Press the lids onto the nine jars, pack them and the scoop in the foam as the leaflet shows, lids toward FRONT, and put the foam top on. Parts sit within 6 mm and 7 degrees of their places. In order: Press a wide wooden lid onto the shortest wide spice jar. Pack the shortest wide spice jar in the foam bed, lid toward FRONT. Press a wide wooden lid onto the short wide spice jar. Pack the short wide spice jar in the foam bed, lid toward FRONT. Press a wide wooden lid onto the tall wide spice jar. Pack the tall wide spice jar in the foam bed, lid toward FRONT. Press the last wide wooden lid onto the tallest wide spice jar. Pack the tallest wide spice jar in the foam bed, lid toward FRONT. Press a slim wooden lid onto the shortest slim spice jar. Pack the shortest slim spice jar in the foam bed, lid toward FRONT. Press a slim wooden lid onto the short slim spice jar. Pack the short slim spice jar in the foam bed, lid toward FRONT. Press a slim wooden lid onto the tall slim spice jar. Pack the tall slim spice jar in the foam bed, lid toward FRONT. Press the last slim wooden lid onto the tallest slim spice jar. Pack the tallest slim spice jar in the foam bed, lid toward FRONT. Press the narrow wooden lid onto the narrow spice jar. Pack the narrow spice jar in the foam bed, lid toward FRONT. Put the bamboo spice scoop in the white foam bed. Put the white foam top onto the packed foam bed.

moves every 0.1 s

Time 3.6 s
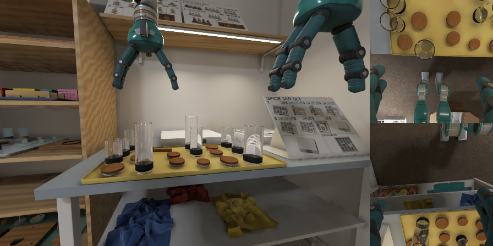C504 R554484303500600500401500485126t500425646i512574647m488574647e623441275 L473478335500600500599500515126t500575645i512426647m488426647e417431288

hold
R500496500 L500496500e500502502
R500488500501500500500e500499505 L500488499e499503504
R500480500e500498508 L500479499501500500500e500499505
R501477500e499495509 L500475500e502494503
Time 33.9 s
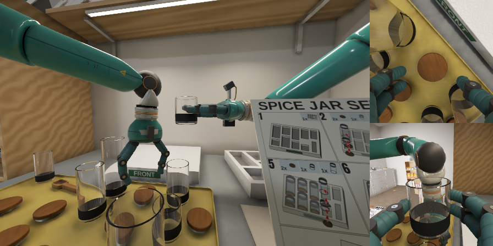C504 R501495336401500486486499599052t500463645i512532646m488531647e601453299 L471535331494600499582505558072t500546646i512456647m488456647e415459291

L498448486500501499500
L496460472500503499500
L494474460500505499500
L492488451499506499500
L492497447499506499500
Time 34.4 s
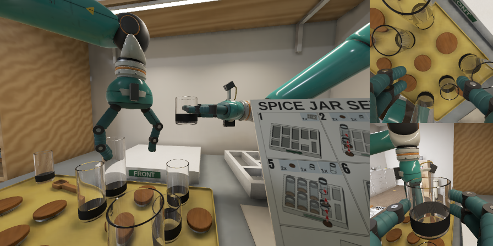C504 R501495336401500486486499599052t500463645i512532646m488531647e601453299 L469517314496600500585503552072t500546646i512456647m488456647e404448283

L492501446499505499500e479492484
L493501450499505499500e481493485
L494501461499504499500e485495488
L496502472498503499500
L499499487
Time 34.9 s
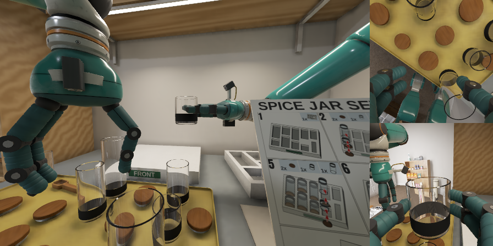C504 R501495336401500486486499599052t500463645i512532646m488531647e601452299 L466517291498600500589502545072t500546646i512456647m488456647e395445276

L500501496
L500500500
L500500500500500500500
hold
L500502500
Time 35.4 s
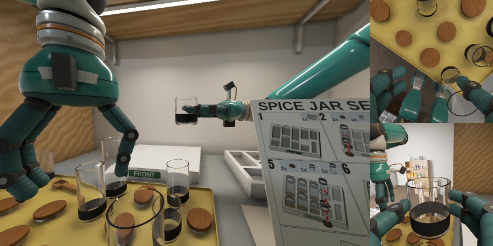C504 R501495336401500486486499599052t500463645i512532646m488531647e601453299 L465517289498600499590502544072t500546646i512456647m488456647e394445276

L498514499
L497529497
L498545498
L500555500e506530512
L500552500
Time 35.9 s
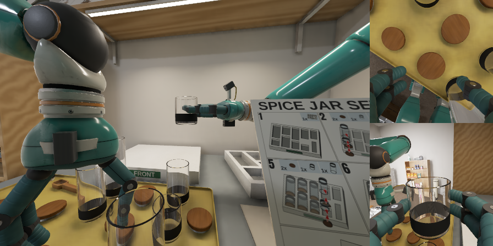C504 R501495336401500486486500599052t500463645i512532646m488531647e601452299 L465539288498600499590502544072t500546646i512456647m488456647e395455279

L500541500
L500530500
L500521500
L500511500
hold
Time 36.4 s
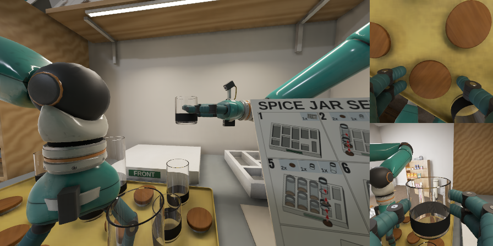C504 R501495336401500486486499599052t500463645i512532646m488531647e602452299 L465551288498600499590502544072t500546646i512456647m488456647e396465282

hold
hold
Lt500492500i500508500m500508500
Lt500488500i500512500m500512500
Lt500488500i500512500m500512500
Lt500496500i500502500m500502500
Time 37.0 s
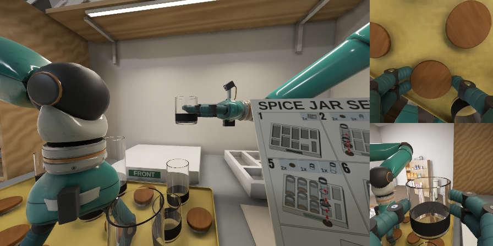C504 R501495336401500486486499599052t500463645i512532646m488531647e601452299 L465551288498600499590502544055t500537646i512465647m488465647e396465282

Lt500489498i500507499m500508499
Lt500473492i500519495m500520495
Lt500461484i500531490m500532490
Lt500462484i500531490m500532490
L501493500t500460483i500533490m500534489
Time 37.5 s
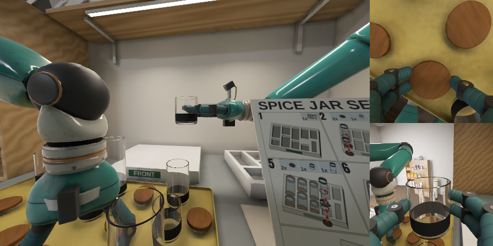C504 R501495336401500486486499599052t500463645i512532646m488531647e601452299 L465551288498600499590502544051t500534645i512466646m488465647e396465282

L501482500
L503468503e502477498
L508455508
L513448513
L517448517
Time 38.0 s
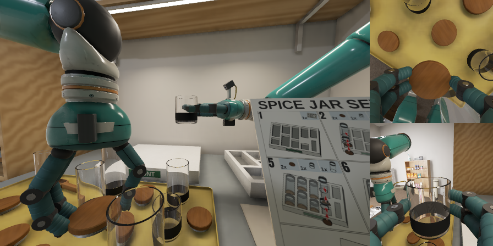C504 R501495336401500486486499599052t500463645i512532646m488531647e602452299 L469528293498600500590502544051t500534645i512466646m488465646e398453281

L519449520
L520448520e520473503
L520449520e523473503
L520449520
L520449520
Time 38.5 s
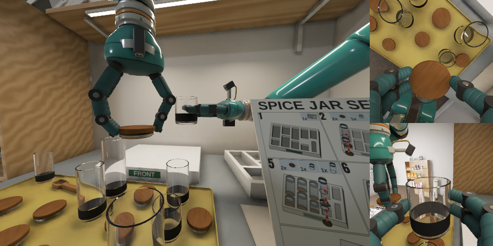C504 R501495336401500486486499599052t500463645i512532646m488531647e602452299 L480500304499600499590502544051t500534645i512466646m488465646e408440283

L520449520
L522450522
L524454524
L528463528
L533476534
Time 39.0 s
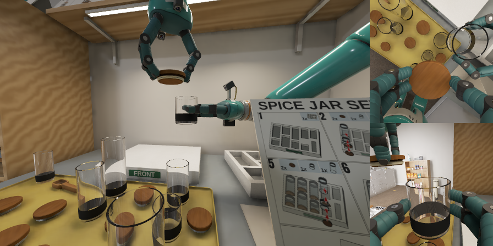C504 R501495336401500486486499599052t500463645i512532646m488531647e602452299 L492477316499600499590502544051t500534645i512466646m488465646e426431285

L532488534
L525495527501499501500
L515498517
L506499507
hold
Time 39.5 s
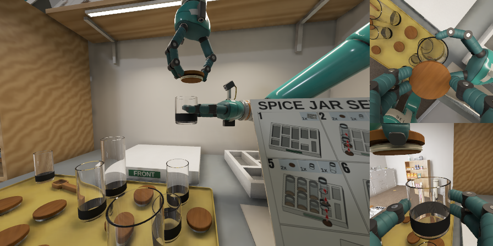C504 R501495336401500486486499599052t500463645i512532646m488531647e601452299 L503473328498600499589503545051t500533645i512466646m488465646e444431287

hold
hold
L497507509
L493514516
L492519517
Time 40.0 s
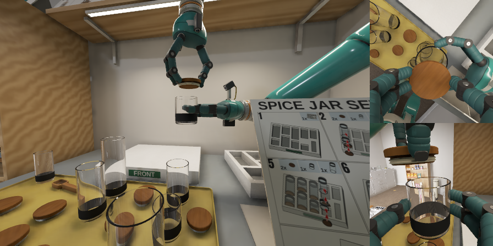C504 R501495336401500486486499599052t500463645i512532646m488531647e601452299 L501477332498600499589502545051t500533645i512466646m488465646e444433288

L494520514
L497517507
L499512502
L500511500
L500514500
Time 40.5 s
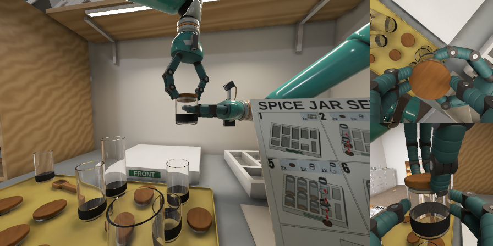C504 R501496336401501486486500599052t500463645i512532646m488531647e602452299 L500485335498600499589502545051t500533645i512466646m488465646e443438290

L500515500e498503502
L500517500
L500514499
hold
L500511500
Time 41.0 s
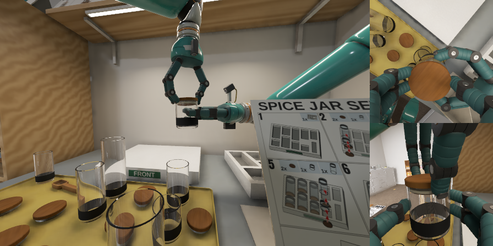C504 R502497336401501486486500599052t500463645i512532647m488531647e601453299 L500488335498600500589502545051t500533644i512466646m488465646e442438290

L500510500
L500502499
L500494499
L500493499
L501495499
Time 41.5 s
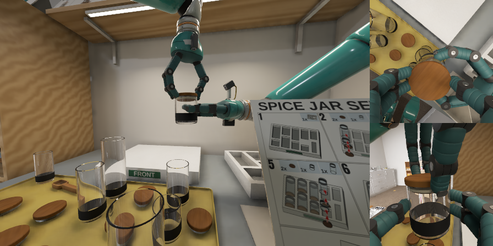C504 R501495336401500486486499599052t500462645i512532647m488531647e601452299 L500484335498600499589502545051t500533644i512466646m488465646e443437290

hold
L500499500
L500499500
hold
hold
hold
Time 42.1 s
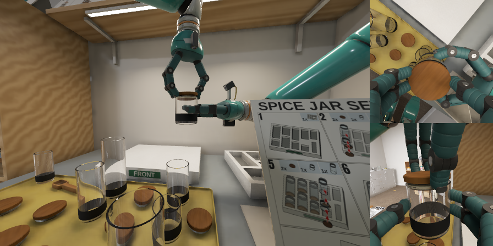C504 R501495336401500486486499599052t500462645i512531647m488531647e601453299 L500484335498600499589502545051t500533644i512466646m488465646e443437290

hold
hold
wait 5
L500504500
L500509500
L500513500
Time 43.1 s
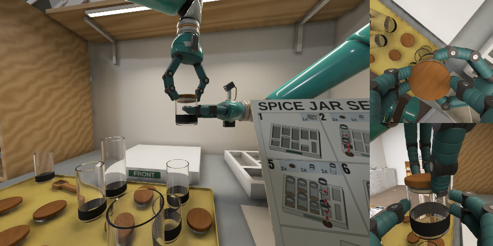C504 R501496336401501486486500599052t500462645i512531647m488531647e601453299 L500486335498600499589502545051t500533644i512466646m488465646e443438290

L500514499
L500516499
L500518500
L500517500
hold
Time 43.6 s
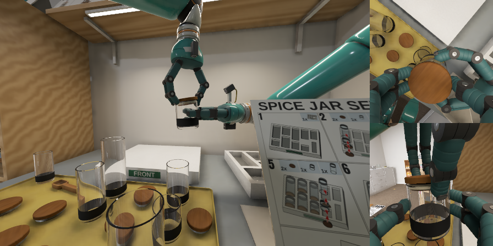C504 R502498336401502486486500599052t500462645i512531647m488531646e601453299 L500489335498600500589502545049t500532644i512466646m488465646e442439291

hold
L500511499
L500502499
L500493499
L500492500
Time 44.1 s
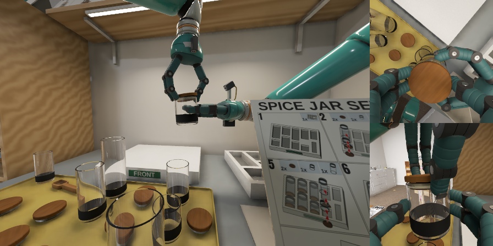C504 R501495336401500486486499599052t500462645i512531647m488531646e601453299 L500486335498600499589503545049t500532644i512466646m488465646e443438290

L501494500
hold
L501498500
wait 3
L500504500t500480495i500517497m500518497
L500508499t500501500i500501500m500501500
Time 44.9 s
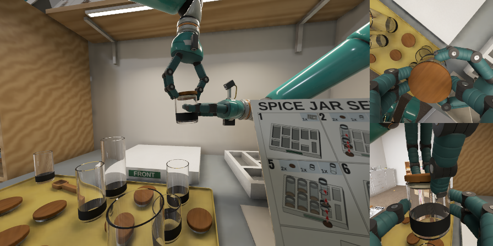C504 R501495336401500486486499599052t500462645i512531647m488531646e602452299 L500485335497600499589503545050t500532644i512466646m488465646e443438290

L500507500t500501500i500499500m500499500
Lt500502500i500497500m500497500
Lt500502500i500497500m500497500
Lt500507500i500494500m500494500
Lt500509500i500494500m500494500
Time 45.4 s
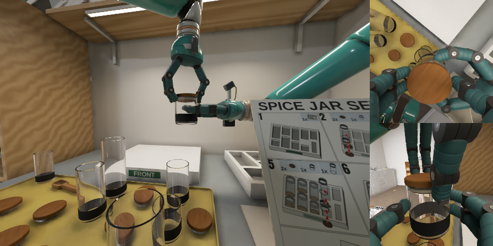C504 R501495336401500486486499599052t500462645i512531647m488531647e601453299 L500487335498600499589502545059t500537644i512462646m488460646e443438290

L499500500t500506501i500496500m500497500
Li500499500
Lm500501500
Lt500495500i500504500m500504500
Lt500488500i500512500m500512500
Lt500488500i500512500m500512500
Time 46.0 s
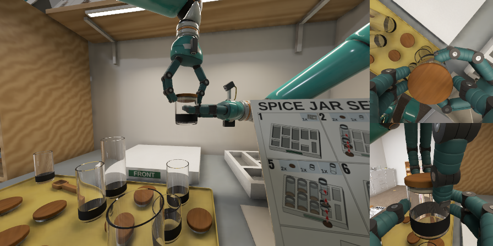C504 R501495336401500486486499599052t500462645i512531647m488531647e601453299 L500487335498600499589502545056t500536645i512464647m488463646e442438290

Lt500494500i500506500m500507500
Lt500490498i500506499m500507499
Lt500474492i500518496m500519496
Lt500461484i500529491m500530491
Lt500461483i500530490m500531490
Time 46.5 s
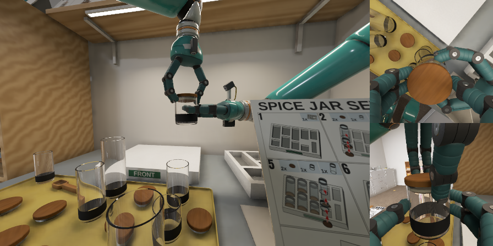C504 R501495336401500486486499599052t500462645i512531647m488531647e601453299 L500487335498600499589502545050t500533645i512466646m488465646e442438290

Lt500460483i500533490m500534490
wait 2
Rt500522495i500482496m500482496
Rt500499500i500499500m500499500
Rt500499500i500501500m500501500
Rt500498500i500503500m500503500
Rt500498500i500504500m500504500
Rt500493500i500511500m500511500
Rt500492500
Rt500496500
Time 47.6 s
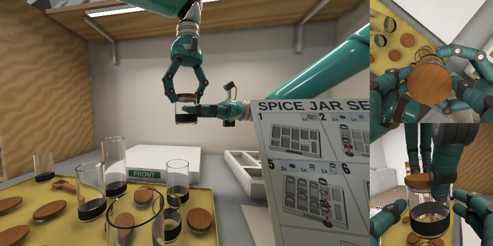C504 R501495336401500486486499599070t500454645i512541647m488541647e601453299 L499487335498600499589502545050t500533645i512466646m488465646e442438290

Rt500501500
hold
R506500501
R517500502
R524500503
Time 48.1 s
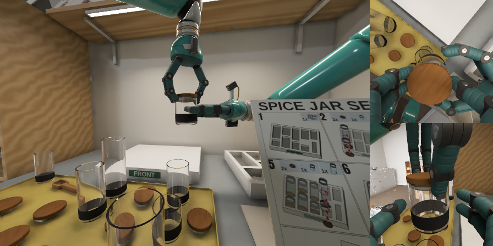C504 R505495337401500486486499599072t500455645i512544647m488544647e603453298 L499487335498600499589502545050t500533645i512466646m488465646e442438290

R525500503
R519500502
hold
L497504496
L491511489
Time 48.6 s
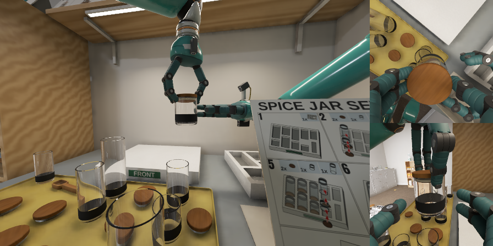C504 R512495338401500486486499599072t500455645i512544647m488544647e606453295 L499488334498600499589502545050t500533645i512466646m488465646e441439290

L484519480
L477527471
L473532466
L471535464499501500500e458506492
L471535463e461508491
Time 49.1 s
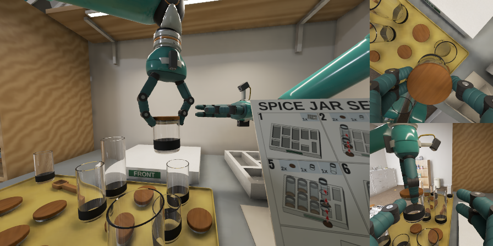C504 R512495338401500486486500599072t500455645i512544647m488544647e606453295 L487503319498600500589502545050t500533645i512467646m488465646e420442288

L472535462e462511490
L472535463e464512489
L471535463499500500500e468514489
L472535464e469512487
L473534465
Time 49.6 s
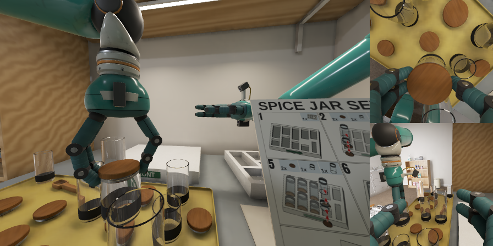C504 R512495338401500486486500599072t500455645i512544647m488544647e606453295 L471523298498600499590502544050t500533645i512467646m488465646e401448282

R501499500 L479530472
L488527484
L495522494
L500516499
L500509500
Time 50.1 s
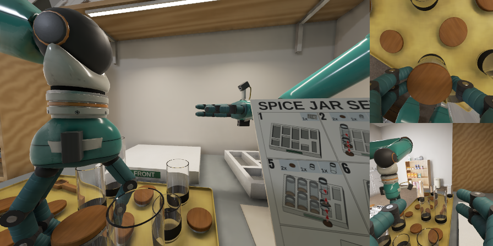C504 R513495338401500486486500599072t500455645i512544647m488544647e607452295 L465537290498600499590502544050t500533645i512467646m488465646e396456280

L500503500
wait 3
L500500500t500470489i500525493m500526493
Lt500489498i500509499m500509499
Lt500501500i500499500m500499500
Lt500502500i500498500m500498500
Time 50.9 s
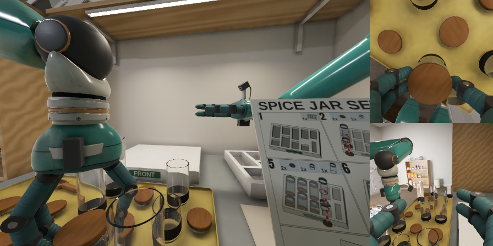C504 R513495338401500486486499599072t500455645i512544647m488544647e607452295 L465538290498600499590503544054t500535645i512465647m488463647e396456280

Lt500503500i500497500m500497500
Lt500503500i500496500m500496500
Lt500507500i500494500m500494500
Lt500507500m500497500
Lt500505501
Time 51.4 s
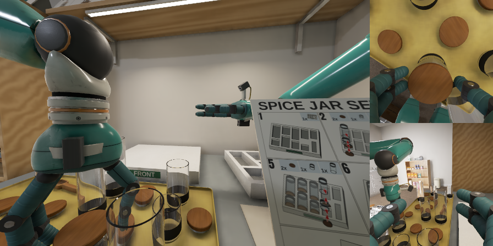C504 R513495338401500486486499599072t500455645i512544647m488544647e607453295 L465538290498600499590503544067t500542645i512459647m488458647e396456280

hold
L500499500
L500493500t500499500
L500488500
L500486500
L499487500
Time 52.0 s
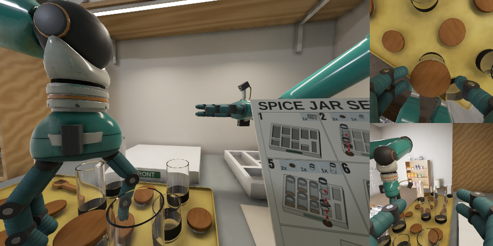C504 R513495338401500486486499599072t500455645i512544647m488544647e606453295 L465534290498600499590503544068t500543646i512458647m488458647e396454280

L500492500
hold
hold
hold
Lt500492500i500508500m500508500
Lt500488500i500512500m500512500
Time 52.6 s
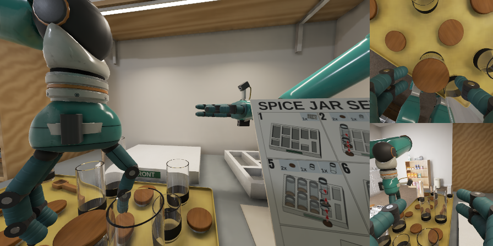C504 R513495338401500486486499599072t500455645i512544647m488544647e607453295 L465531290498600499590503544065t500542646i512459647m488459647e395453279

Lt500488500i500512500m500512500
Lt500488500i500512500m500512500
hold
Lt500489497i500508498m500508498
Lt500497500i500503500m500503500
